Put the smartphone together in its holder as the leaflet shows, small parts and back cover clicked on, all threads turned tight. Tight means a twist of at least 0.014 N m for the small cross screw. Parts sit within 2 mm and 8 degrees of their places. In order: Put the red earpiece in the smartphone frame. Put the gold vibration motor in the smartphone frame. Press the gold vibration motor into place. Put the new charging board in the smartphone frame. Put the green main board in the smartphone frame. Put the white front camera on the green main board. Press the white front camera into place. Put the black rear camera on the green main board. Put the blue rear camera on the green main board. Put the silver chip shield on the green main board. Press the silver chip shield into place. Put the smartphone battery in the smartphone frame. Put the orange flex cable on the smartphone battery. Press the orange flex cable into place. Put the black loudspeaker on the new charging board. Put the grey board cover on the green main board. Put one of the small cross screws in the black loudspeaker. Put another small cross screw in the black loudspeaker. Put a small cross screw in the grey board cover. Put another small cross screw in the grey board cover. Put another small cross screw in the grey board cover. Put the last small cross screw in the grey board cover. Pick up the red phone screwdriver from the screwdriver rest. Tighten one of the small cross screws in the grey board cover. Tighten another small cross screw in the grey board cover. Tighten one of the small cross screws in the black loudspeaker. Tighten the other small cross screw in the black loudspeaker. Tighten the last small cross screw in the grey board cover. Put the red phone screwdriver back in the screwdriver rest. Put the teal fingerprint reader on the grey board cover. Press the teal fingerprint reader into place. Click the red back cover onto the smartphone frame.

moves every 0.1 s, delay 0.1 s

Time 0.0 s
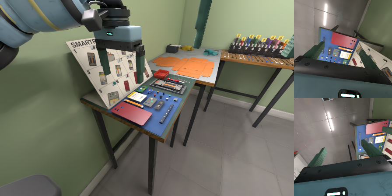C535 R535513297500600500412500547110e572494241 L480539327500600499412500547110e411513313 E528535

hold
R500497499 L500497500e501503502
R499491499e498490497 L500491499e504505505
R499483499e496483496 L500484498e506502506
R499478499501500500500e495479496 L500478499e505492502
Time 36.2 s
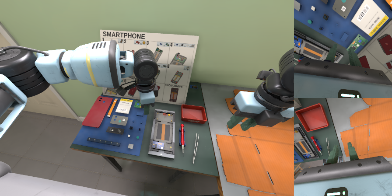C549 R570586292500600500599500483030e629522244 L496603323500600499489501599037e421543306 E509549

L494507517501517500500
L497510508501507500500
L499507502
hold
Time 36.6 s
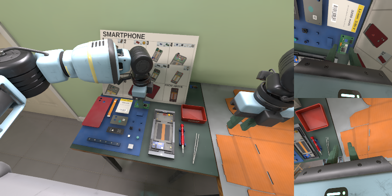C549 R570586292500600500599500483030e629522244 L493606331500600499516501599037e421544306 E509549

hold
hold
hold
L500503501
L500507501
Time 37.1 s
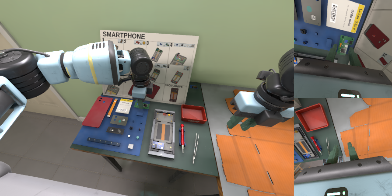C549 R570586292500600500599500483030e629522244 L493607331500600499516501599037e421544306 E509549

L500508500
L500507499
hold
hold
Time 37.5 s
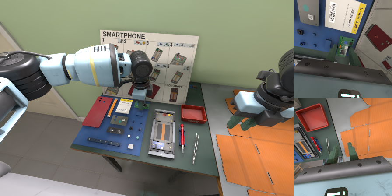C549 R570586292500600500599500483030e629522244 L493610331500600499516501599037e421546306 E509549

hold
L500500500500500500497
hold
L500500500500500500497
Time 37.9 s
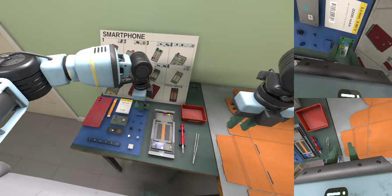C549 R570586292500600500599500483030e629522244 L493610331500600499516501599034e421546306 E509549

hold
L500500500500500500497
hold
L500498500
L500493500
L502487499
